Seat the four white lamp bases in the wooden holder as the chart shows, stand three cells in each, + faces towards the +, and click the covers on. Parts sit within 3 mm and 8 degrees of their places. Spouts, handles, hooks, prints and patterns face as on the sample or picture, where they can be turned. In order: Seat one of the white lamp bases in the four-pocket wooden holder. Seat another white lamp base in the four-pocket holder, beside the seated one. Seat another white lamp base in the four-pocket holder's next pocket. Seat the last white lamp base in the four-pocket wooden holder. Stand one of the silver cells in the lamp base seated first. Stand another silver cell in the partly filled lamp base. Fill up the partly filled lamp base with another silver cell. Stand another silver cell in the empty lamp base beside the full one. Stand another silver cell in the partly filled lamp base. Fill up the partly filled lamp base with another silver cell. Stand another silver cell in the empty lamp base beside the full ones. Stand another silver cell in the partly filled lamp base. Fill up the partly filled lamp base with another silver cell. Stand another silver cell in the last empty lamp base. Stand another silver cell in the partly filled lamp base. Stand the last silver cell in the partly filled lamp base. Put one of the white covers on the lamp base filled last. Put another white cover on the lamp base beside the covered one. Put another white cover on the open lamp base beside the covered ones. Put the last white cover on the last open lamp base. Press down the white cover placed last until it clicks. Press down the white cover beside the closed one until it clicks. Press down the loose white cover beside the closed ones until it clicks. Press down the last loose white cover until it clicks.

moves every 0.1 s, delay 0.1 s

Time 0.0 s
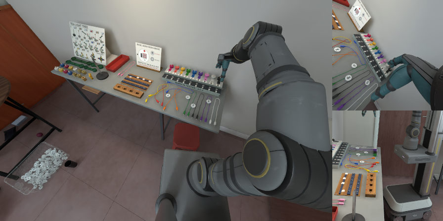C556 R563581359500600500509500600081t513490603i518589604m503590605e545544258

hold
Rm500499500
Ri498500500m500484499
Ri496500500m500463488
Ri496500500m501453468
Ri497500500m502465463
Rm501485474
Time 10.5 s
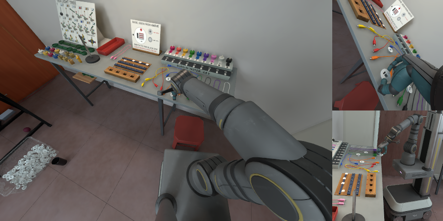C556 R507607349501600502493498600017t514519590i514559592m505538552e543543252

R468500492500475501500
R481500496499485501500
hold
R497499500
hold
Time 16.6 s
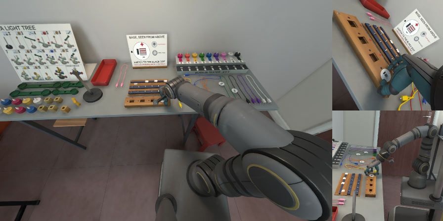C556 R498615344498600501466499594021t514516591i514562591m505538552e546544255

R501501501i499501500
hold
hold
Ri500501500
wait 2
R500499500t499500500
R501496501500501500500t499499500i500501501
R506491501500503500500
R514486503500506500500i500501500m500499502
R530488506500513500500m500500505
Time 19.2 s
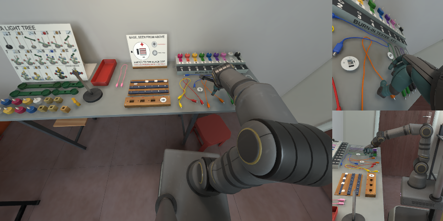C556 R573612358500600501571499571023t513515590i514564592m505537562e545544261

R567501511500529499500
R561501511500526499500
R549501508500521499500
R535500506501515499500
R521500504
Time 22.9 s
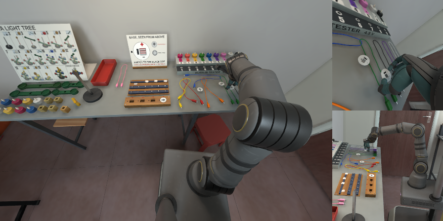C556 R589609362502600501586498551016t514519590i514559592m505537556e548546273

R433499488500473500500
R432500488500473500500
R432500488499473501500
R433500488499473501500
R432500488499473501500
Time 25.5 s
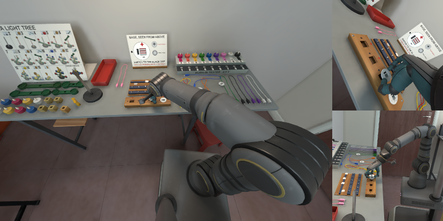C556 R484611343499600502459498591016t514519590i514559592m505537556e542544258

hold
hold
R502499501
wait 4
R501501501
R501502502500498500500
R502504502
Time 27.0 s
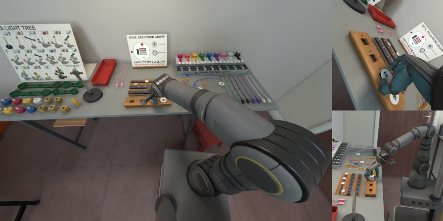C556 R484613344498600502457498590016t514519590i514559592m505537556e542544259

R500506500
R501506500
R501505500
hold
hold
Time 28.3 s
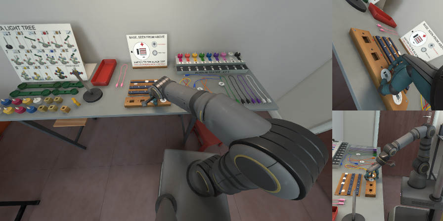C556 R484615343498600502457498590018t514518590i514560591m505537556e542544259

R500500501i500502500
R500501501
Ri499502500
hold
Rt500499500
R501502501
Ri500500501
hold
Rt500500501
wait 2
R501499500
R502496500t499499501i499501501
R506491502500504500500
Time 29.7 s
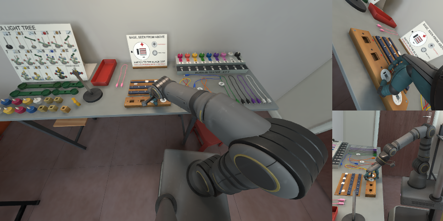C556 R484615344498600502457498590021t514516590i514563592m505537556e542544260

R514487505500509500500
R530489511500521500500i500500499m500500503
R547493516500532500500t500500499m500500504
R559498520500541499500t501500499m500500504
R565499522500545499500m500500503
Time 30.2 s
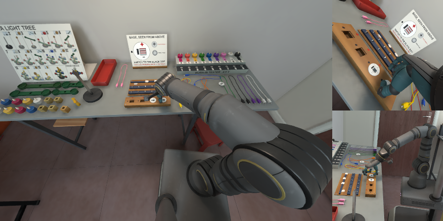C556 R494612347499600502479498598022t513515591i513563591m505537559e542544257

R567500523500546499500m500500502
R569500524500547499500
R569500524501548499500m500500501
R569500524501548499500
R569500523501548499500
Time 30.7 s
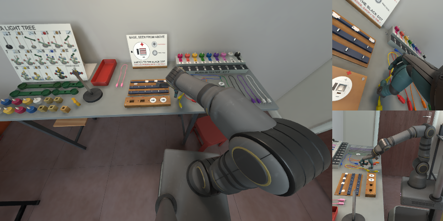C556 R520612356500600502541498591022t514515590i513563591m505536562e542544260

R569501523500548499500
R569501523500547500500
R568501523500547499500
R568501523500547499500
R568501523500547499500e501519551
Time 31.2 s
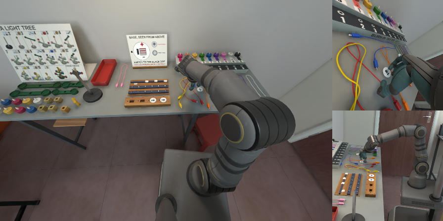C556 R547612365501600501588498548022t514515590i513563591m505536562e542546274

R568501523500547499500
R568501522500547499500
R565501522500545499500
R561501520500542499500
R548501516500533500500
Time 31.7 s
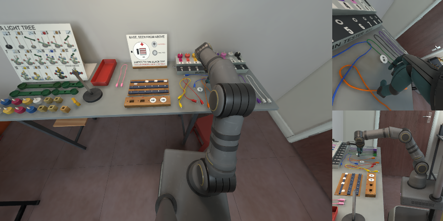C556 R573612374502600499599498486022t514515590i513563591m505536562e543556295

R535501511500524500500
R520500507500514500500
hold
hold
hold
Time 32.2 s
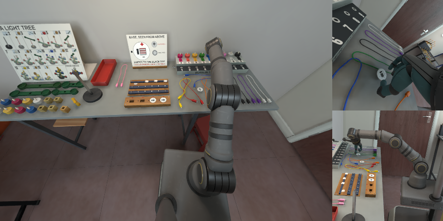C556 R584613378502600498591498460022t514515590i513563591m505536562e548569309

R501499500
hold
R501500500
R503505500
R506510500
R506513500501500499500
R505514500
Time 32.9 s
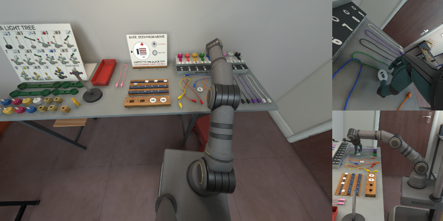C556 R585614378502600498591498459022t514515590i513563591m505536562e548569309

hold
R501506500500500500500
hold
Rt500502500i500497500
Rt501508500i501492500
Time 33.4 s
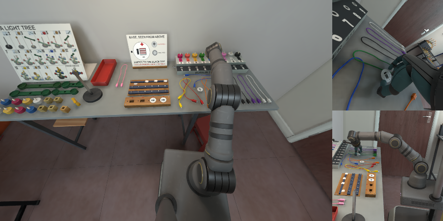C556 R586618378503600499591497459022t514515590i513563591m505536562e548569309

Ri501496500
Rt500502500i500498499m500500499
Rt499502499i500498498m500500497
Rt500502499i501496499
Rm500500497
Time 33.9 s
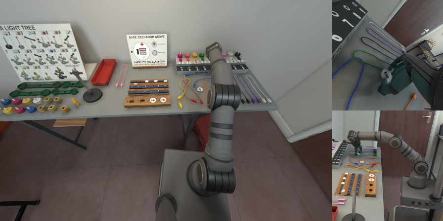C556 R586618378502600499591497459016t514519590i514560591m505537560e548569309

Rt500503499m500500497
Ri500496499
Rm500500498
hold
R500500500
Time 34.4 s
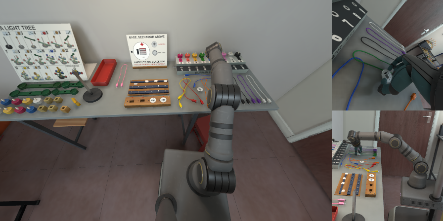C556 R586617378503600499591497459016t514519590i514559591m505537557e548569309

R500497500
R500493500
R499484500500499500500
R496477499500497500500
R481475494500488500500
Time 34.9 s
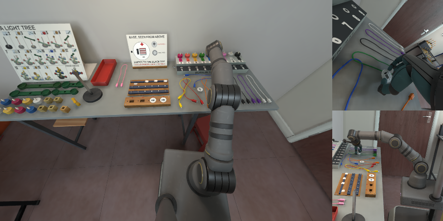C556 R586615378502600499592497460016t514519590i514560591m505537556e548569309

R464479489500477500500
R448486483500468500500
R439493480500462500500
R434497479500459500500
R433499479499458501500
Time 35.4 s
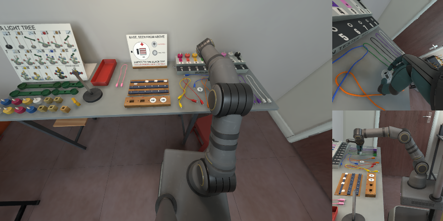C556 R570608373503600500600497494016t514519590i514560591m505537556e543557296

R432500479499458501500
R433500478499458500500
R433500478500459500500
R434500479500459500500
R434501479500459501500
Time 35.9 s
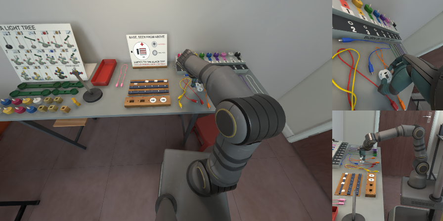C556 R543608365503600501587497549016t514519590i514560591m505537556e540547276

R433500479499458501500
R433500479499458501500
R434500479499458500500
R434500480500458500500
R433500480500458501500
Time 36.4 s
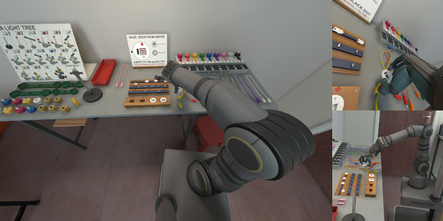C556 R516609357502600502547498588016t514519590i514560591m505537556e541545264

R433500480500458501500
R433500479499458501500
R434500479500458501500
R435500480500459501500
R437500481500461501500
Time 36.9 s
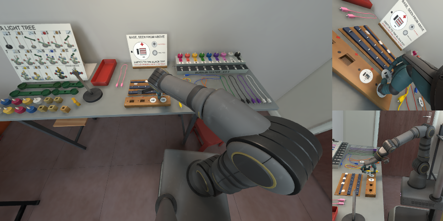C556 R490609348501600502491498600016t514519590i514560591m505537556e541544261

R442500483500464501500
R456504487500473500500
R472507492500482500500
R487507496
hold
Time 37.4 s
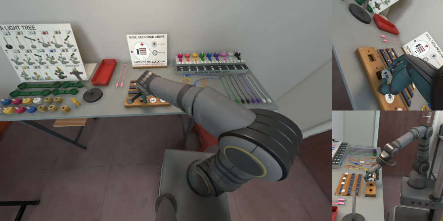C556 R471610343500600502453498588016t514519590i514560591m505537556e538545264

R499502500499498501500
hold
hold
hold
hold
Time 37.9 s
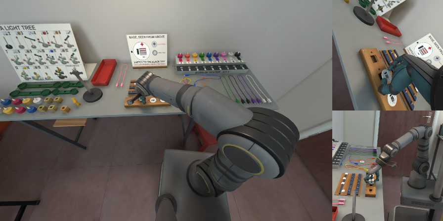C556 R470611342499600501450498587016t514519590i514560591m505537556e538545265

hold
R500501500500499502500
R500502500501497505500
R500503500501497505500
R501504501501498504500
R501505501500499502500
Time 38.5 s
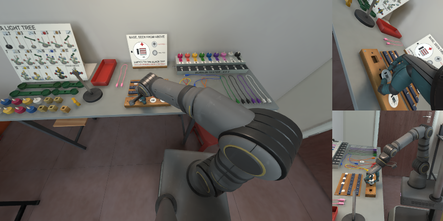C556 R470612342495600502448496586016t514519590i514560591m505537556e538545264

R501506501
R500506500
R500506500
R500506500
R501506500
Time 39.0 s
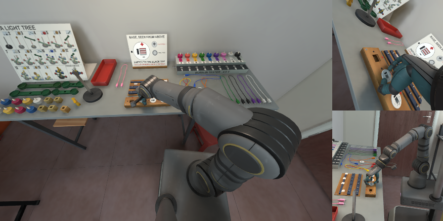C556 R470614342494600502448495585016t514519590i514560591m505537556e538545265

hold
hold
hold
R501500501
R501499501t500502500i501496499
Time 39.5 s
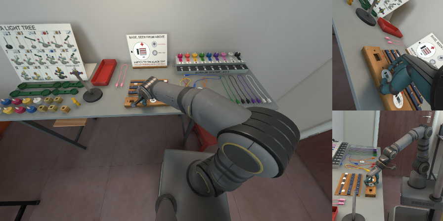C556 R470615342494600502448495585016t514520590i514560592m505537556e538545265

Rt500501500i500499500
Rt500499500i500501500
Rt500498500i500502500
Rt500497500i500502500
Rm500500502
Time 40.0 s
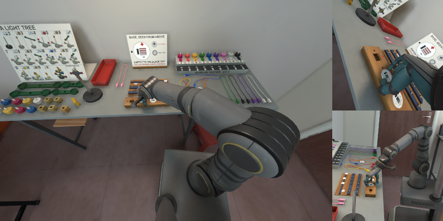C556 R470615342494600502448495585019t514518590i514561592m505537556e538545265

Rm500500503
R500497500
R502494500t499499500i499502500
R508491502500501500500m500500502
R517489505500503500500i500501500m500500502
R533491509500506500500m500500502
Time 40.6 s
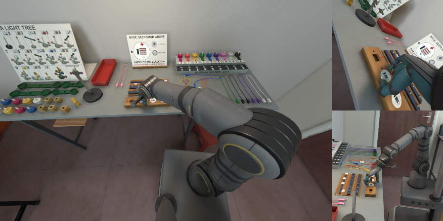C556 R470614342494600502448495585021t513516590i513563592m505536560e539545265

R549494513500509500500m500500502
R561498516500512499500
R568500518499513499500
R570500519499514498500
R571500519499514498500
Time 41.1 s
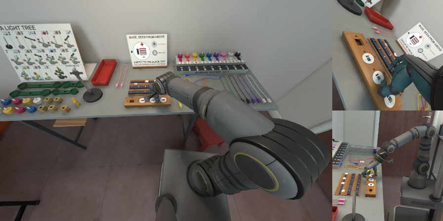C556 R488612347495600503459496591022t513516590i514563592m505536562e542544259

R571500518500513498500
R571500518500513498500
R571501518500513499500
R571501519499514499500
R571501519499514499500
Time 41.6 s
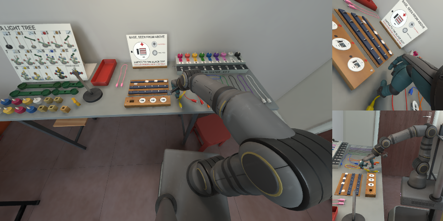C556 R516612355497600503476497597022t513516590i514563592m505536562e545544256

R571500519500514498500
R568501518500513498500
R562500517500512498500
R550501513500510499500
R536500510500507499500
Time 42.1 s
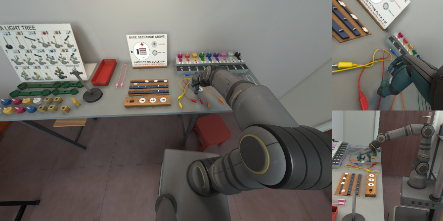C556 R543612362499600502494498600022t513516590i514563592m505536562e545544260

R521500505
R511500503
hold
hold
hold
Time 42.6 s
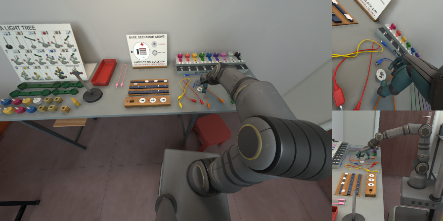C556 R552612365500600502500498600022t513516590i514563592m505536562e546544263

hold
hold
hold
R499500500
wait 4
R500503502
R499506503
